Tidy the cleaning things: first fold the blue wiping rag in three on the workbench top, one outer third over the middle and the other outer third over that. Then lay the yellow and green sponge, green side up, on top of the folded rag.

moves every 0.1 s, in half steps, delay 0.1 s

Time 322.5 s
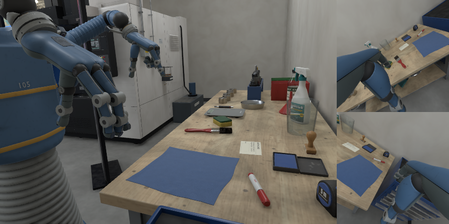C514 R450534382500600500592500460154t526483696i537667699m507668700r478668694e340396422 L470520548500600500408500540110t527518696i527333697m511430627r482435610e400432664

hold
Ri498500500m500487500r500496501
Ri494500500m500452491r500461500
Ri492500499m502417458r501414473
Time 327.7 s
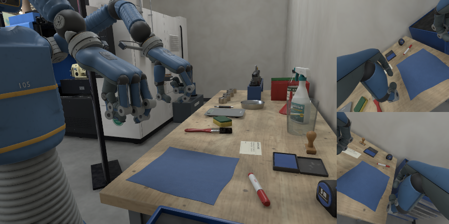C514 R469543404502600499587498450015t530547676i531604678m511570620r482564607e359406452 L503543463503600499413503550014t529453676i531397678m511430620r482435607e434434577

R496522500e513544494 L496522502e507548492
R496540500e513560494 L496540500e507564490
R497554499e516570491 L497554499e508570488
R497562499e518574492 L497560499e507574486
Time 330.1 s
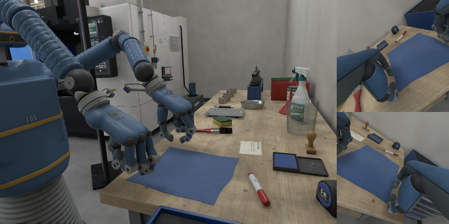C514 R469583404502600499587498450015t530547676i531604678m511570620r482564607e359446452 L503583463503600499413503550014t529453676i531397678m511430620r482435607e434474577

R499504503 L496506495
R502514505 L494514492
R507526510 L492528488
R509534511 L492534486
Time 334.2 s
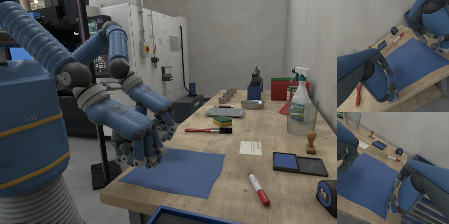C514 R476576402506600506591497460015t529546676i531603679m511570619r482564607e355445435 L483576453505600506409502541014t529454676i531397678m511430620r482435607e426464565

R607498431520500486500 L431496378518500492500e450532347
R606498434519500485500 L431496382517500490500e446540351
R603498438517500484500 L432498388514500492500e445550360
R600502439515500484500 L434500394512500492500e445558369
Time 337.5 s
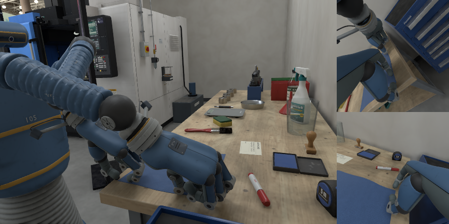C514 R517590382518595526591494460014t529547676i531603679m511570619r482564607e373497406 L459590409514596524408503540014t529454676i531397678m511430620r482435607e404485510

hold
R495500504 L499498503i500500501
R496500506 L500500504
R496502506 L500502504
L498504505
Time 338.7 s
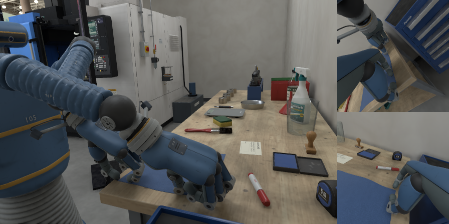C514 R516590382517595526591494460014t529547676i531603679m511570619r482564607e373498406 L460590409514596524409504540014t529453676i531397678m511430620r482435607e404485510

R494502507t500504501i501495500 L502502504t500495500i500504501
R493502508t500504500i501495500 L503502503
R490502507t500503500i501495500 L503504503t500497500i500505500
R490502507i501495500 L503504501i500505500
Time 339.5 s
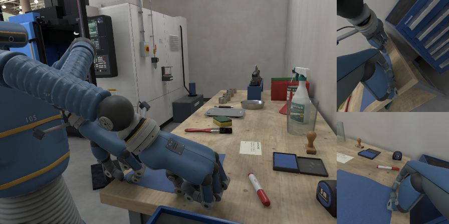C514 R515590383518595526591494460000t530555675i533592679m511570619r482564607e372495406 L462590408514596524408503540003t529446676i532406678m511430620r482435607e404486510

R488502508t500503501i501495500 L503504501t500496500i500504500
R488502508t500503501i501495500 L503504501t500496500i500504501
R489504509t499503501i500495500 L503504501t500496500i500504501
R491504509t499503501i500495499 L502504499t500496500i500504501
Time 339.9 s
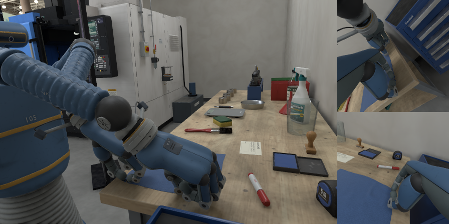C514 R514590383518595526591494460000t530560675i534586679m511570619r482564607e371493405 L463590408514596524408503540000t529442676i533411678m511430620r482435607e404487509

Rt499503501i500496499 Lt500496500i500504501
R494504505t499503501i500499500 Lt500496500i500504501
Rt499499500i500499499 Lt500500499i500500501
Rt500501499i501496498m500500499r500500499 Lt501497498i501502499m500500499r500500499
Rt500504498i501493496m500499495r500500495 Lt501494497i501505497m500501495r500500495
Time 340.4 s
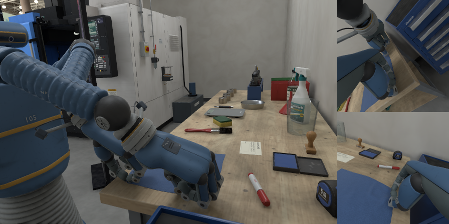C514 R513590384518595526591494460000t530563676i533585679m511570619r482564607e371492405 L464589407514596524408504540000t529440677i533415679m511430620r482435607e404488509

Rt501506498i502492496 Lt501491497i501507497
Rm500499495r500500495 Lm500501495r500500495
Rm500500495r500500495 Lt501492497m500500495r500500495
R496500506i501492496m500500495 L495502504m500500495
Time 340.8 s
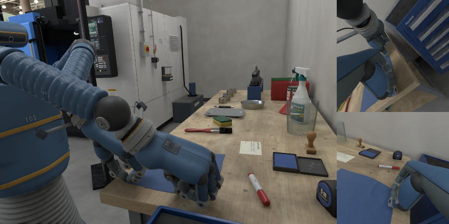C514 R513590384518595526591494460000t530563675i534584679m511569614r482565601e371492405 L464589407514596524408504540000t530439676i534415678m511431615r482435601e404488509

R498490510498500501500m500500495r500501495 L497494508496502502500m500500495r500499496
R500480515494500501500m500500495r500501496 L500484513491502504500m500500495r500499496
R504464523491502500500m500500495r500501496 L504470523485500507500m500500495r500499496
R506452528487502501500m500500495r500501496 L507456530483500510500t501493497i501506497m500500495r500499496
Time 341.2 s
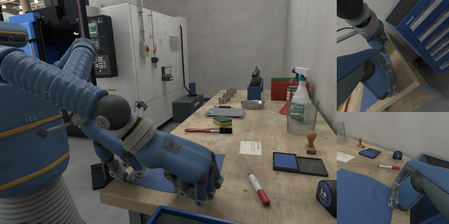C514 R513590384517595525591494460000t530562676i534584679m511570608r482565595e371491406 L464589408514597522409504541000t529439676i534415678m511430608r482434596e405486511

R510444531486502502500m500501496 L509448535481500511500m500499496r500499497
R510448533486502502500r500502498 L510452537479500512500t501492497i501507497r500498497
R512456536484502503500m500502498r499502498 L513458538479500512500m500498498e548480572
R514460540484502503500r499502499 L515462542477500513500r500498499e555488583
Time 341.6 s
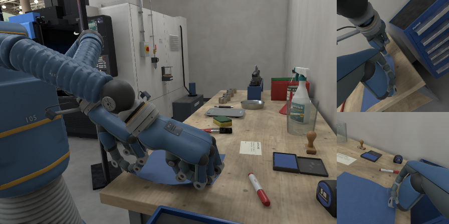C514 R515582388517597518591492459000t530562676i534584679m511570602r482567591e372484414 L465582412509599511409504541000t529439676i533415678m511429603r482433591e411477522

R515466544482502504500 L516466545474500514500e557490591
R517468547479502503500 L518472549470500516500e558496599
R519476551477502504500 L518476553468500517500e560502607
R520480553477502504500 L519484555467500519500e561514611
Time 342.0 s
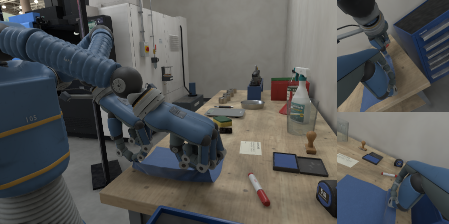C514 R518577394515598509591490459000t530562676i534584679m511572601r481569590e375480426 L468577418502600496409504540000t529439677i533415679m511428602r482431590e419471538

R520486554476502504500 L519492557465500520500
R520494554476502504500 L521500556463502521500
R520504553475502503500 L519508555463502519500
R519510551475504503500 L519514555463500519500
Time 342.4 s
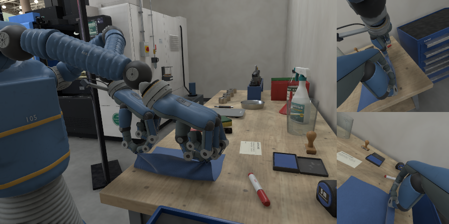C514 R522575402513599496590486459000t530562676i534584679m511572601r481569590e379481441 L470575425492597476408502540000t529439677i533415679m511428602r482431590e428471559

R518516549475504503500 L516520550463500519500e550570605
R515520548475502503500 L514526546465500520500e547582597
R513526543476502504500e524588529 L513534543467502519500
R508534538479502503500e521584508 L510538537470500516500
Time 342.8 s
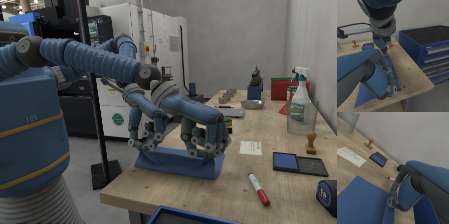C514 R525577409511598482590483459000t530562676i534584679m511572601r481569590e382488454 L473578433482588456409501540000t529439677i533415679m511428602r482431590e436479578

R506534528483502501500e520580491 L507540530477500513500
R502532519489502500500e516576486 L504538523484500507500
R500526513494500501500e511568482 L500530515489500505500
R498520510 L498522510
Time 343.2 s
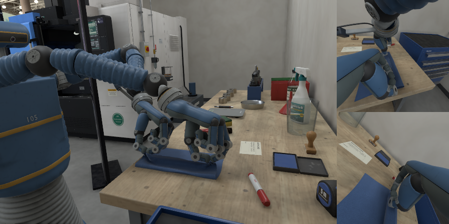C514 R528584414509595471590480460000t530562676i534584679m511572601r481569590e385496458 L475584438475579443409500541000t529439677i533415679m511428602r482431590e441493591

R494514507 L497514508
Lt501493497i501506497
L496500500t501495498i501504498
Lt501496498m500500501r500501501
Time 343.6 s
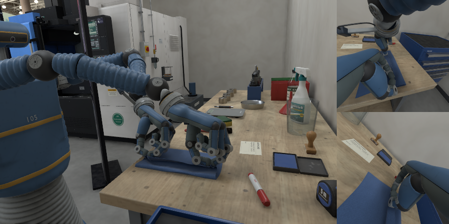C514 R528587415508595470590480460000t530562676i534584679m511572601r481569590e385499458 L476587439474577441409500541000t529439677i533415679m511428602r482431590e442498594

Lm500500502r500501502
Li500504498m500501503
L496498500r500500502
hold
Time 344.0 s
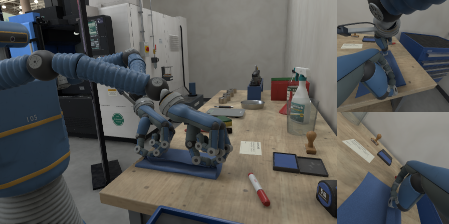C514 R528587416508595470590480461000t530562676i534584679m511572601r481569590e385499458 L476587439474577441409500540000t529439677i534415679m511428603r482432592e442498594

L492498497
Lm500500501
L491500495r500501500
hold
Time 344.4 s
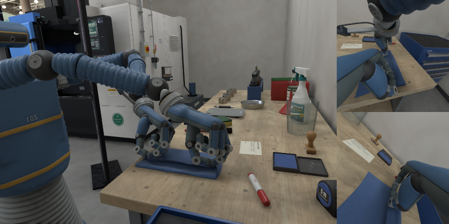C514 R528587416508595470590480461000t530562676i534584679m511572601r481569590e385499458 L475587439474577441409500540000t529439677i533415679m511429605r482432593e442498594

L495498498
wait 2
Rt501506497i501493496 Li501503498r500500501
Rt500500499i500500498m500500503r501499504 Lt501501499i500497499m500500503r500501504
Rt500491500i499512500m500498512r501496510 Lt500509499i498488500r500501509
Rt500485501i498519500m500500512r500498510 Lt500514500i498483500m500501511r500503511
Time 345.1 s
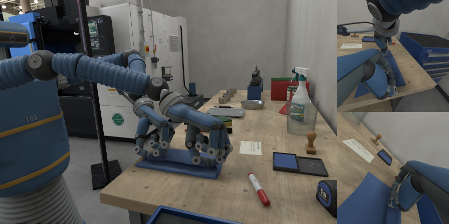C514 R528587416508595470590480461000t530562676i534583678m511572602r481568591e385499458 L475587439474577441409500540000t529439676i534414678m511429606r482433595e442498594

Ri498517501m500499507r500499509 Lr500501508
Rt500492500m500500504r500499508 Li499493500m499500508r500501505
Ri499503500m499499507 Lm499500505
Rr500499503
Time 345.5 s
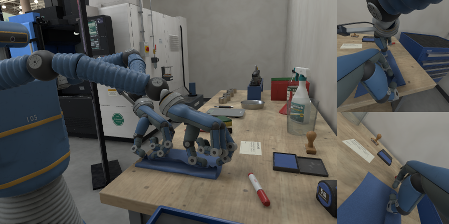C514 R528587416508595470590480461013t530548676i532602679m511570613r482565604e385499458 L475587439474577441409500541013t529452676i532397678m511430617r482435606e442498594

Lm500500502
hold
hold
hold
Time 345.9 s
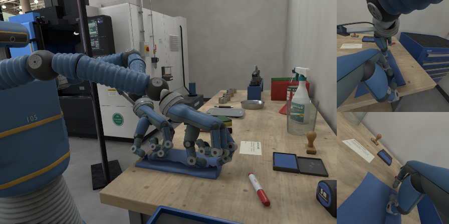C514 R528587416508595470590480461014t530546676i531604679m510570620r482564607e385499458 L475587439474577441409500541014t529453676i531396678m511430620r482436607e442498594

R492494501 L496496500
R492482501 L496484500
R488466499 L500472504
R475444483505500498500e493466475 L513458525
R455428470509500496500e480422461 L529454548502500499500
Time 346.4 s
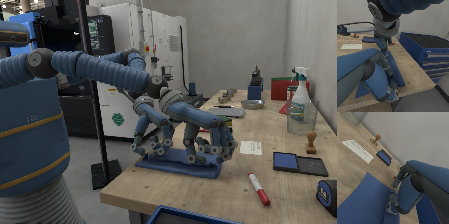C514 R528584415508595470590480461014t530546676i531604679m510570620r482564607e385498458 L476585439474577441409500540014t529453676i531396678m511430620r482436607e442497594

R432434461514500496500e468394449 L543462571504500498500
R414448465516500497500e458388447 L552474582505502498500
R399468480518500501500e455398463 L561482582507502497500
R388480496515500504500e452406482 L572480581509500496500
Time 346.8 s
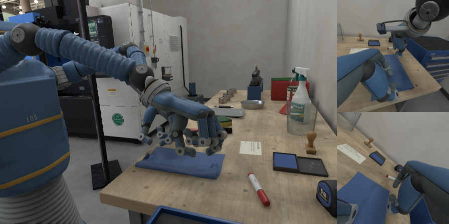C514 R517574409512596476589479459014t530546676i531604679m510570620r482564607e378477455 L483579451475578443409500541014t529453676i531396678m511430620r482436607e439488600

R381488514512502508500e454418501 L583476576508500494500
R376492528509502509500 L592472568510498493500
R386496549506502513500 L599474558512500492500
R401502572500502515500e469460538 L605474547514500492500
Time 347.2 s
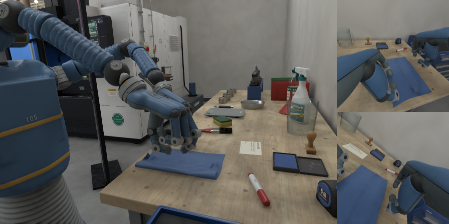C514 R498572412511598483589482458014t530546676i531604679m510570620r482564607e368458458 L499576464477581447409501541014t529453676i531396678m511430620r482436607e437483606

R424508594497502517500e480478538 L612478528515500489500
R443512612493502519500e489492529 L614482505514500487500
R461512621491502519500e498500510 L612490475516500486500
R471512625490502518500e507508492 L602498445516498486500
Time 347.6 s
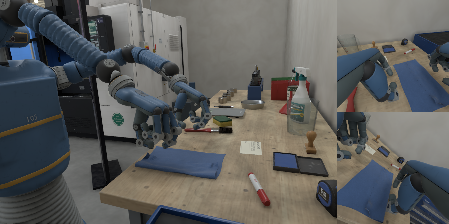C514 R485573427504598480590487458014t530546676i531604679m510570620r482564607e361450470 L519573469480586454410501543014t529453676i531396678m511430620r482436607e440492604

R482516625493500514500e519518478 L592506421517498484500
R487520622495500513500e527528472 L580512411517496484500
R492524613497500512500e536538468 L567518410514496483500
R499526604498500510500e543548465 L550528418512496483500
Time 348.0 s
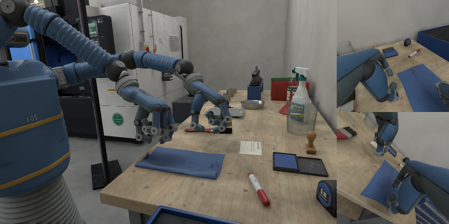C514 R482577447497597475590492457014t530546676i531604679m510570620r482564607e360450473 L535575457483592463410501544014t529453676i531396678m511430620r482436607e442500581

R501528590499500507500e545554464 L533536428510496484500
R504526573501500506500e544554462 L520540443508498488500
R503520551e539548465 L510532458506498489500
R502510528e531536471 L500518476503498492500
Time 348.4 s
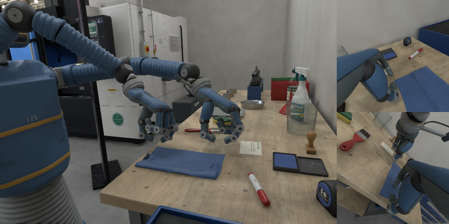C514 R482582462492596472590495457014t530546676i531604679m510570620r482564607e365456471 L542581446488594469410503544014t529453676i531396678m511430620r482436607e440508558

Re521526477 L495506489
hold
R496496502
hold
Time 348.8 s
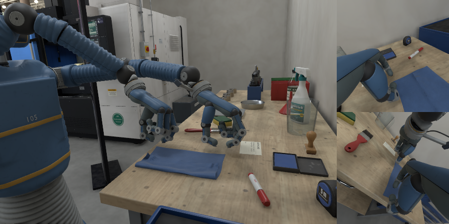C514 R482583465492596473590496457014t530546676i531604679m510570620r482564607e367458469 L543583444491595470410505544014t529453676i531396678m511430620r482436607e438511554

hold
R498504501e518526487 L490502498
R500512504e522532481 L487512495
R500524509e530542473 L484524490499498498500
R500530511e534548469 L483532488
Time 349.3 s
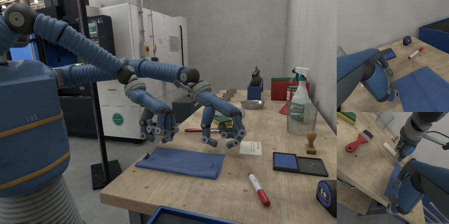C514 R483584465492596474590496457014t530546676i531604679m510570620r482564607e368459468 L543584444491595470410505544014t529453676i531396678m511430620r482436607e439511553

R500530511501500502500e533550467 L484528490
R499520507e528544470 L488520492501498497500
R498510505e522534477 L488508497
Re517526484
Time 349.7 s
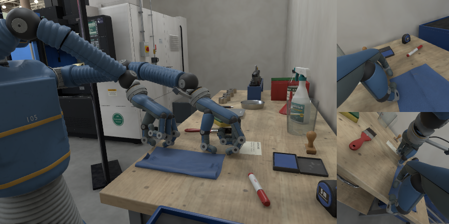C514 R483589467491596474590497457014t530546676i531604679m510570620r482564607e371463464 L542590442492595469410506543014t529453676i531396678m511430620r482436607e439513553

hold
Lt500501500
L494498501
hold
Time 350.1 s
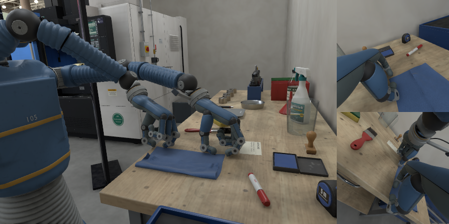C514 R483589467491596474590497457014t530546676i531604678m510570620r482564607e372464463 L541590442492595470410506542013t530453676i531396678m511430620r482436607e438513553

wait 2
R497498499 Lt500501501
R497500497 L492498501
R497502497 L491500500
R495504498
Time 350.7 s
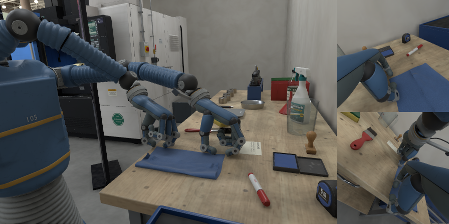C514 R483590467491596474590497457014t530546676i531603678m510570620r482564607e372464462 L541590441492595470410506542014t530453676i531396678m511430620r482436607e438513553

R495504498
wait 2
R497504497t500506501i501496501 Lt500496500i501505500
R498504496 L487502501
R501502497t500505500i500496500 L486502504t500496500i501505500
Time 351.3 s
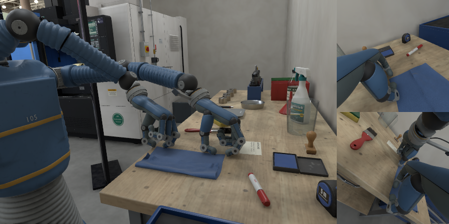C514 R484590467491596474590496457013t530547676i531603678m510570620r482564607e372464463 L541590441492595470410506542013t530453676i531397679m511430620r482436607e438513552

R501504497i500495500 L486500504i500505500
R501504497t500501500 L486500504t499499501i500505500
R501504497t500501500i501496501 L486500504t499499501i500505500
R501502497t500503500i501496501 L485500505t499498501i500505500
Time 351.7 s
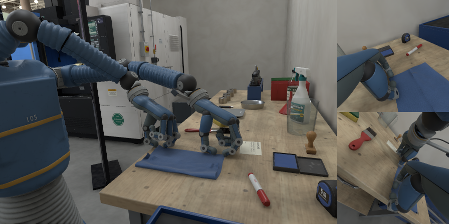C514 R485590466491596474590496457005t530553676i532598678m510570620r482564607e372465462 L540590442492595470409506542004t530448675i532404679m511430620r482436607e439512554

R501504497t500503500i500496501 L485500505t500498501i501505500
R501504497t500504500i500496501 L485500505t500498501i501505500
R501504497t500503500i500496501 L486502504t500498501i501505500
R503504497t500504500i501496501 L486502504t499498501i500505500
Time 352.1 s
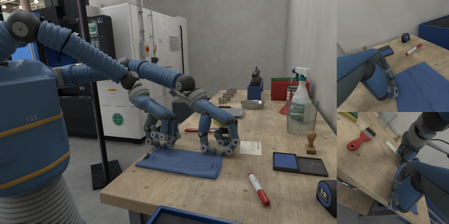C514 R486590466491596474590496457000t530556676i533593678m510570620r482564607e373466462 L539590442493595470410507542000t530443675i533409679m511430620r482436607e439510556

R503504497t500504500i501495501 L486502504t499498501i500505500
Rt500504500i500495501 L486502504t499497501i500505499
Rt500504500i500496501 Lt499497501i501505499
R496506500t500504500i500495500 Lt499497501
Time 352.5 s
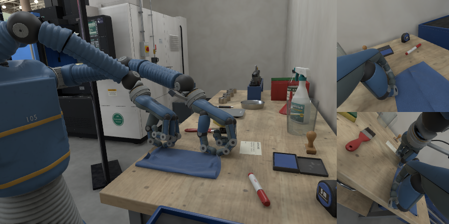C514 R487589465491596474590497457000t530560676i534587679m510570620r482564607e373467461 L538591443493595469410507542000t530439675i533415679m511430620r482436607e440509558

Rt500505499i500499500 Lt499497501
Rt500502498i500498499 Lt499501500i500501499
Rt500505497i501495498m500500497r500500497 Lt499499499i500504498m500500499r500500499
R496506500t500507497i501493497m500499495r500500495 Lt500496498i501506497m500500495r500500495
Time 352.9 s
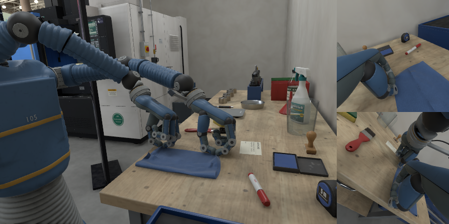C514 R487589465491596474590497457000t530561677i533587679m510570620r482564607e373467461 L538590443493595469410507542000t530437676i534416679m511430620r482436607e440509558

Rt501508497i502492497m500499495r500500495 Lt500494498i501508496m500501495
Rm500500495r500500495 Lm500501495r500500495
R492498497502498499500m500500495r500500495 L492494497m500500495r500500495
R490488493507498497500m501500495r500501495e503504463 L490482493501500497500m500500495
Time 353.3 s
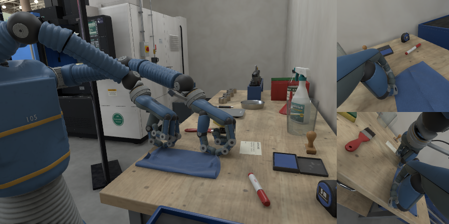C514 R487589465491596474590496457000t530562676i534586678m510569613r482564600e373467461 L538591443493595470410506542000t530437675i534417679m511431614r482436601e440509558

R486476484511500495500m501500495r500501496e497494435 L487468486502500495500m500500495r500499495
R484462479516500493500i500493497m500500495r500501496e490484421 L482454480504500494500m500500495r500499496
R480454472521500493500t500507497m500500495r500501496 L479446474506500493500m500500495r500499496
R480452470523500492500m500500495r500501496 L479448472506500493500m500500495r500499496
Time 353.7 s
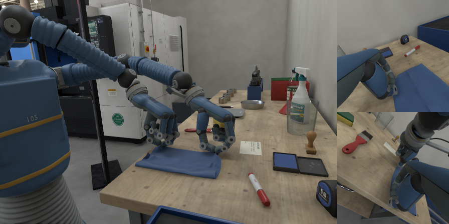C514 R486586463495598480590496457000t530561677i534585679m511569607r482566594e371463454 L537586441495595471410508542000t530437675i534417678m511431607r482435595e439505557

R480456465523500492500t501508496m500501496r500502497 L480452470506500493500m500499496
R479460463524500491500m500502498 L479460468506498493500r500498497
R477466460526500490500m500502498r500502499 L476464462506498493500m500498498
R475470454530500489500 L475468459507498490500m500498498r499498499
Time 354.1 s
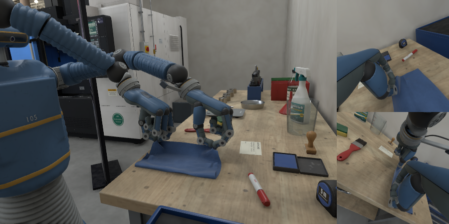C514 R483579458500600494590497457000t530561677i533585679m511571602r482568591e365454442 L534579435498596474410510542000t530437675i534417678m511430603r482433591e437499553

R473476451532500488500e465494393 L473472455508500490500
R471482450535500486500 L472478453508500490500
R471488450537500485500 L472486453508500490500
R470496448537498485500 L472492453508498488500
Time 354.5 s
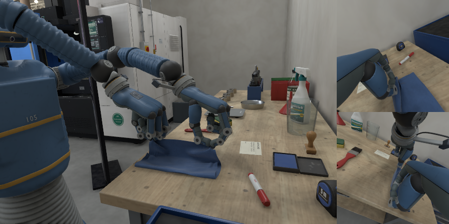C514 R480576451509599512590498457000t530561677i533585679m511572601r481569590e356449427 L531576428503598478410513542000t530437675i534417678m511428601r481431590e433496546

R471506450537500485500e468524396 L473500455508498488500
R470512452537500485500e470540386 L471506456508498488500
R469522457537500485500e469570360 L472514458508498488500
R470528459537500485500e464600338 L475518461508498488500
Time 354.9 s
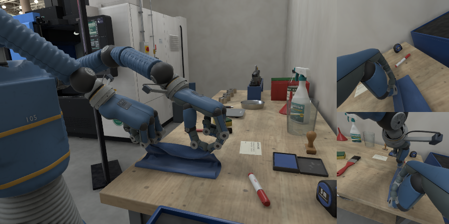C514 R476576444517593533590498457000t530561677i533585679m511572601r481569590e349450410 L528576420510598483411516542000t530437675i534417678m511428601r481431590e428495537

R472536462537500485500e460626336 L476524462508500490500
R475540465535500486500e459644347 L477530469508500490500
R480540472528500489500e464638378 L480534476
R483538477520500491500e475618412 L484532483504500494500
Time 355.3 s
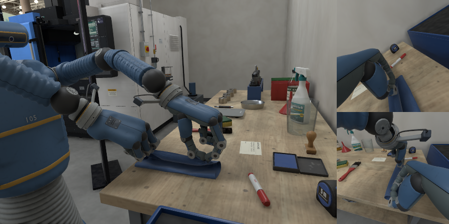C514 R472581438524582551590500457000t530561677i533585679m511572601r481569590e340468382 L525581414516598488411520542000t530437675i534417678m511428601r481431590e424498528

R489530485513500494500e487586447 L489528490
R491526491507500497500 L490522493501500497500
R494516496 L491514500
R495508498502500499500t501507497
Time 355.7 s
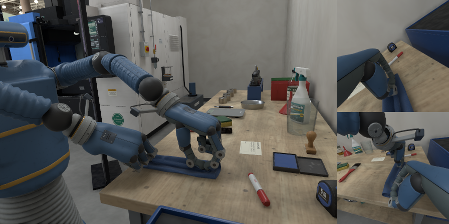C514 R471587435527577557591500458000t530561677i533585679m511572601r481569590e335484369 L524586411518598489412521542000t530437675i534417678m511428601r481431590e422502524

R496500502t501505498i501495498r500500499
Rt500504498i500497499m500500501r499500500
Rm500500502r500499502 L495496504
Ri501496498m500500503
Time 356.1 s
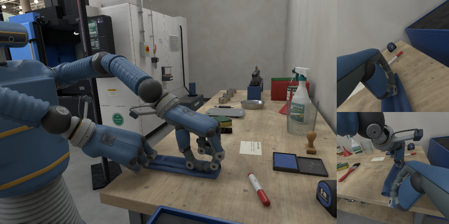C514 R471587435527577558591500458000t529561677i533586679m511572601r481569590e334486367 L523587411518598489412521542000t530437675i534417678m511428601r481431590e421502523

Rr500499502
Rm500500502
Rr500500501
hold
R499498507
hold
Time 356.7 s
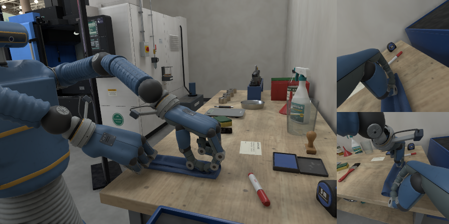C514 R471587435527577558591500458000t529561677i534586679m511572604r481568593e334486367 L524587410518598489412521542000t530437675i534417678m511428601r481431590e421503523

R499498507
Rm500499501
hold
hold
Ri500497498r500500501 Lt501495498i501506497
